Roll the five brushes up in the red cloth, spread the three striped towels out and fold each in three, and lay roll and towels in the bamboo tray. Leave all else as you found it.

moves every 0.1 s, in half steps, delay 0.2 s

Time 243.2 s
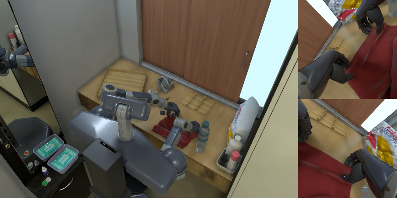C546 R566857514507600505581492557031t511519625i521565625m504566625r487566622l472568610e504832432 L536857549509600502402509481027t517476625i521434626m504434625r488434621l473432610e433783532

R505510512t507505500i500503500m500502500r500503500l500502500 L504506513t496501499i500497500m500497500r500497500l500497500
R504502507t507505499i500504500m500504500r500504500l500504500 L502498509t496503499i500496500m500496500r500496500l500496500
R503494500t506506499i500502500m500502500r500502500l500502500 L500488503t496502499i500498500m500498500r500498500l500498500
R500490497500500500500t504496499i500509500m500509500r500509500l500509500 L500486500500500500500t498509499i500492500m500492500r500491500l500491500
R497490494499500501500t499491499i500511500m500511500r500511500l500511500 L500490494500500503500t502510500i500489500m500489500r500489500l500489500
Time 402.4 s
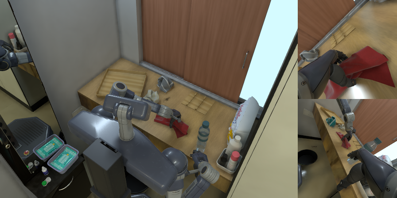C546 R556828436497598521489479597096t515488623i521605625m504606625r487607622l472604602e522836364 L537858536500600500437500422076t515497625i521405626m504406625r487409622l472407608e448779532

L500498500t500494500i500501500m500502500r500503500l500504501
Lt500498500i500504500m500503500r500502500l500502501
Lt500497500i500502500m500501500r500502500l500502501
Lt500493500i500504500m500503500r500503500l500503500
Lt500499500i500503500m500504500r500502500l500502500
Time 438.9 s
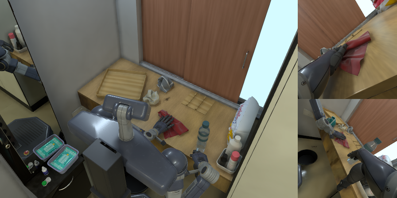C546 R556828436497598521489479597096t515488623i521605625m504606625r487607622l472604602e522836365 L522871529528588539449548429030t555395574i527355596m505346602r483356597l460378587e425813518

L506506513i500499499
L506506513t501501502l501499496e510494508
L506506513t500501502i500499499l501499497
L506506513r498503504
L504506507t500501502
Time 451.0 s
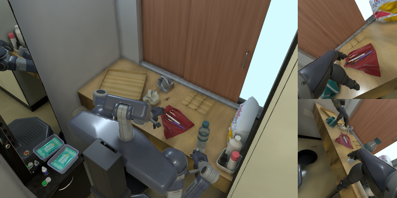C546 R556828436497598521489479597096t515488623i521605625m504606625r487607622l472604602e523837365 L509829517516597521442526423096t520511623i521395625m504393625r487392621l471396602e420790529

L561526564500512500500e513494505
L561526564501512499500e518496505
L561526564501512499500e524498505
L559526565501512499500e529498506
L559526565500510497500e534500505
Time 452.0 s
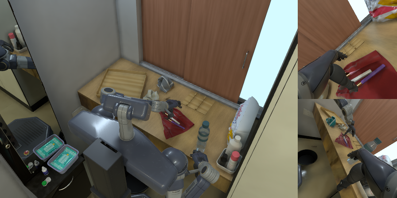C546 R556828436497598521489479597096t515488623i521605625m504606625r487607622l472604602e522837365 L537844546519597518430526434096t515512623i521396625m504393625r487393621l472396602e431790531

L500528500
L500526500
L500526500
L501520501
L504508504
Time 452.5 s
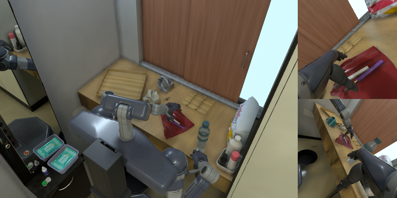C546 R556828436497598521489479597096t515488623i521605625m504606625r487607622l472604602e522837365 L537852546519597517430526434096t515512623i521396625m504393625r487393621l472396602e431795529

L507500507499500501500e513490505
L508498509e514486506
L508498509
L508500506499500501500
L507500507
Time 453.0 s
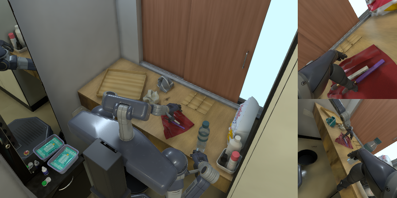C546 R556828436497598521489479597096t515488623i521605625m504606625r487607622l472604602e522837365 L539854548518597517429525434096t515512623i521396625m504393625r487393621l472396602e434794529

L507498507499500501500
L507498507
L508498506
L507502507497500503500
L505504506494500508500
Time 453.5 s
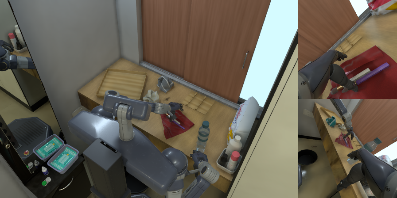C546 R556828436497598521489479597096t515488623i521605625m504606625r487607622l472604602e522837365 L541854550517597516429523433096t515512623i521396625m504393625r487393621l472396602e436793530

L504506504491500511500
L503506503489500512500
L504506504489500512500e525476504
L504504504491500511500
L504504504490500509500
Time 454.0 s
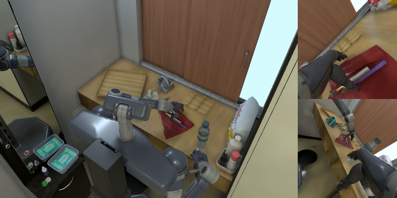C546 R556828436497598521489479597096t515488623i521605625m504606625r487607622l472604602e522837365 L543856552509599509428513432096t515512623i521396625m504393625r487393621l472396602e442789531

L504506504490500509500
L504504502494500508500
hold
L499498499499500501500
hold
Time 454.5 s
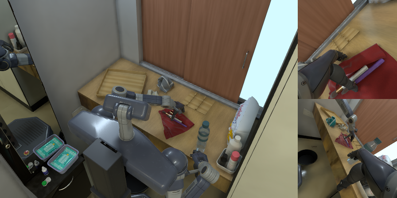C546 R556828436497598521489479597096t515488623i521605625m504606625r487607622l472604602e522836365 L544858553500600500427500432096t515512623i521396625m504393625r487393621l472396602e448786531

hold
hold
hold
hold
hold
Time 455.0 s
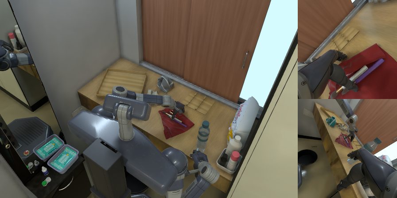C546 R556828436497598521489479597096t515488623i521605625m504606625r487607622l472604602e522836365 L544858553499600499427499432096t515512623i521396625m504393625r487393621l472396602e448786531

hold
L496500498501498499500t500498500i500501500m500501500r500502500l500501501
Lt500493502i500504501m500502500r500504500l500503502
L494498497500496500500t500495501i500501500m500501500
L494498497i500500499m500504500r500504500
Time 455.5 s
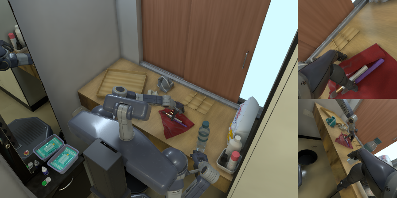C546 R556828436497598521489479597096t515488623i521605625m504606625r487607622l472604602e522836365 L543858553500600500428500431096t515510623i521400626m504394625r487395621l472396603e448786531

L496498498500498500500t500496501i500495499m500501501r500504500l501503502
L496498498500496500500t500492502i500498500m500502501r500504500
L496498498t499498500i501496499m500504500
L496500498500498500500t499498499i500500499m500504499r500503500l500502501
L494500497500496500500i500502499m500504499
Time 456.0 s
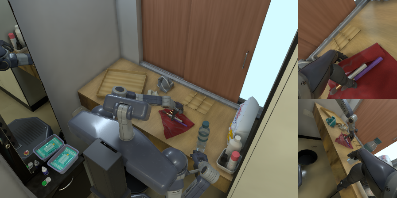C546 R556828436497598521489479597096t515488623i521605625m504606625r487607622l472604602e522836365 L542858552499600500430499429088t515502626i521400626m504398626r487401621l472401605e447786531

L494498497500496500500t500497499i500503499m500505500r500504500e501494501
L496498498t500498500i500504500m500506500l500502501
L496498498500498500500t500496500i500501500m500502500r500504500l500504502
L496498498500496500500t500491501i500504501m500502500r500505500l500505502
L496498498500496500500t501487501i500506501m500503501l500504502
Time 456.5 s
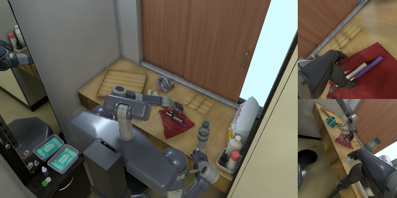C546 R556828436497598521489479597096t515488623i521605625m504606625r487607622l472604602e522837365 L541858552499600500432499427080t515500624i521404625m504405625r487406621l472404607e447785531

L496498496500496500500t501487500i500507500m500504500l500503501
L496500496t500495500i500503500r500502500l500502501
L494500497500498500500t500497500i500503500m500502500r500504500l500503501
L496500498500496500500t500496500i500504500m500503500r500505500l500502500
L496500498
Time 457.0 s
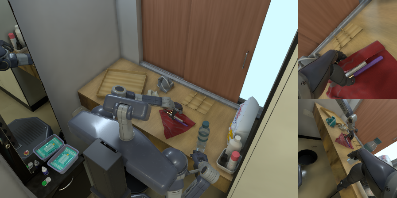C546 R556828436497598521489479597096t515488623i521605625m504606625r487607622l472604602e522837365 L541857552499600500434499425067t515491625i521408626m504408625r488410621l472410609e447786531

L494500497499496501500r500502501
Lt500496499i500504500m500503500r500502500l500502500
Lt500496499i500504500m500504500l500503500
Lt500494499i500505500m500504500r500501500l500503500
Lt500494500i500505500m500504500r500501500l500504500
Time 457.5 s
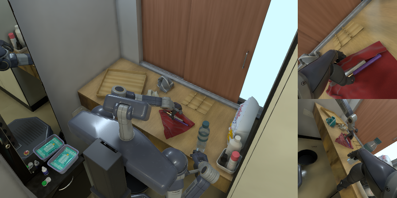C546 R556828436497598521489479597096t515488623i521605625m504606625r487607622l472604602e522837365 L540858551499600499436498423057t516485624i521414626m504413625r488414621l473414609e447786531

Lt500497500m500503500
Lm500503500l500504500
Lt499510500i500498500m500499500l500495500
Lt499511500m500498500l500494500
Lt499511500
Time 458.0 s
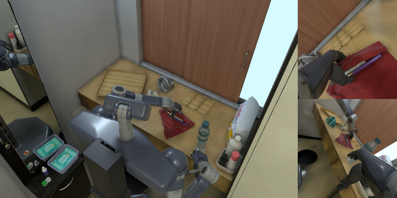C546 R556828436497598521489479597096t515488623i521605625m504606625r487607622l472604602e522837365 L540857551499600499436498423053t515484624i521417626m504417625r488415621l472418609e447786531

Lt500503500
hold
Lt501498500
hold
hold
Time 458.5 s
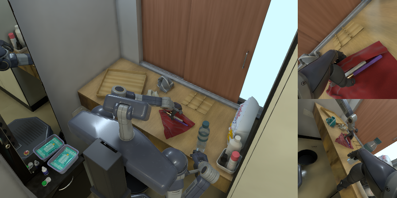C546 R556828436497598521489479597096t515488623i521605625m504606625r487607622l472604602e522837365 L540858551499600499436498423063t515493624i521415626m504415625r488415621l472412609e447786531

hold
hold
hold
hold
hold
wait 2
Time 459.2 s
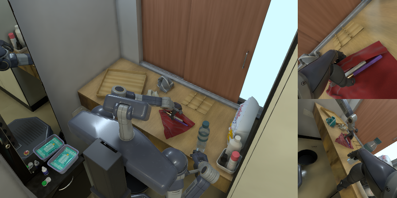C546 R556828436497598521489479597096t515488623i521605625m504606625r487607622l472604602e522837365 L540858551499600499436498423063t515492624i521415626m504415625r488415621l472412609e447786531

L500498500t500502500i500498500m500498500r500498500l500498500
Lt500504500i500496500m500496500r500495500
L501498501t500505500i500494500m500494500r500494500l501497499
L503498503i500497500m500496500l500497499
L504498504t500505500i500495500m500495500r500495500l500494498
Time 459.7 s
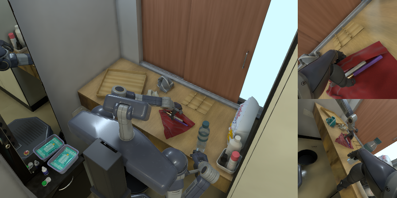C546 R556828436497598521489479597096t515488623i521605625m504606625r487607622l472604602e522837365 L540857552499600499436498423069t515495624i521411626m504411625r488410621l472410609e447786531

L503496503
L497480497t500504500i500496500m500496500r500496500l500495498
L493462490501500499500t500499500m501500500r500502500l500501500
L487450474503500497500t500493501i500502500m500502500r500506500l500504502e481470509
L481448458503500497500t500496500i500502500m500503500r500504500l500502501
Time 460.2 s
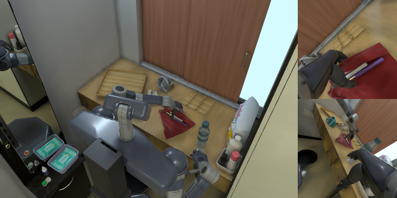C546 R556828436497598521489479597096t515488623i521605625m504606625r487607622l472604602e522837365 L541853552499600499436499423080t515501624i521405626m504406625r488405621l473405607e447784531

L472470433500502500500t500490500i500510500m500511500r500510500l500508502
L465494413497506503500t500490500i500510500m500512500r500512500l500509501e477498502
L459506405494506505500t500490500i500510500m500512500r500511500l500512501e482502501
L458508403494506505500t500497500i500509500m500505500r500505500l500504500e489506499
L460508402494506505500t500498500i500504500m500504500r500502500l500503500e494506500
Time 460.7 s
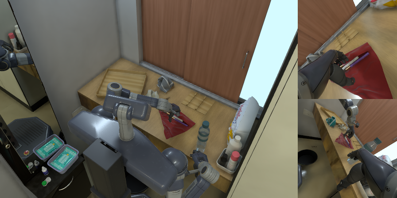C546 R556828436497598521489479597096t515488623i521605625m504606625r487607622l472604602e522836365 L533847533499600499434498425055t515487625i521416626m504419625r488420621l473418609e440781533

L460508402494506505500t500498500i500504500e500512497
L461506403494506505500t500499500m500501500e503514497
L463508409494506505500t500494499i500505499m500502499e513512496
L477512445t500499500i500502500m500501500
L491516481t500499500i500500499
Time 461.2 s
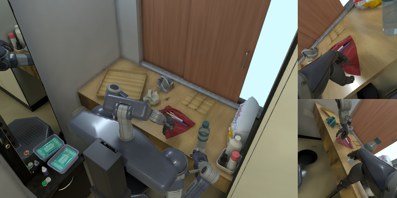C546 R556828436497598521489479597096t515488623i521605625m504606625r487607622l472604602e522837365 L522849506495600494430492429046t515484625i521423626m504423625r488422621l473420609e440783532

L499518496499500501500i500498500
L500518500
L500518500499500501500
L499518501
L499518499
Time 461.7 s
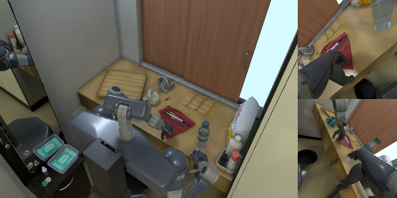C546 R556828436497598521489479597096t515488623i521605625m504606625r487607622l472604602e523837365 L521854504493600493430490429045t515483625i521423625m504423625r488422621l473420609e441787532

L499516499
L496510493
L495502488
L494502484e506498500
L492502483
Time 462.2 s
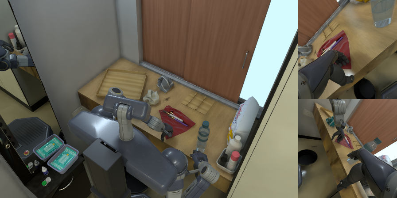C546 R556828436497598521489479597096t515488623i521605625m504606625r487607622l472604602e523837365 L521857503493600493430491429045t515483625i521423625m504423625r488422621l473420609e441789531

L491502484501500499500
L491502484i501501500
L491502484
L492502483500500500500
L492502483i500502501m499499500
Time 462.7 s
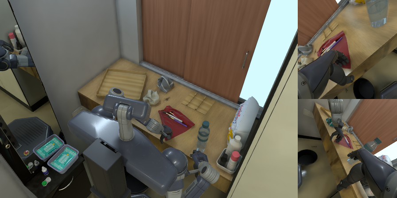C546 R556828436497598521489479597096t515488623i521605625m504606625r487607622l472604602e522836365 L519857499495600494430492429046t515483625i521422625m504423625r488422621l473420609e442790531

L491502484501500499500
L491502484i500502500
L491502484
L492504483500500500500m501501500
L492502483
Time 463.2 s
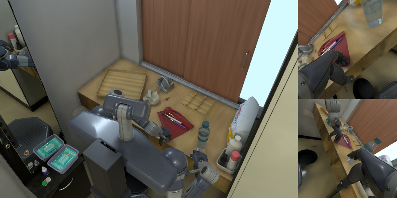C546 R556828436497598521489479597096t515488623i521605625m504606625r487607622l472604602e522836365 L518858495496600495430494429045t515483625i521423626m503423625r488422621l473420609e442792530

L492502483500502500500i500501500
L494502484e510500499
L493502490
L496502496
L497502497500500500500i499501500
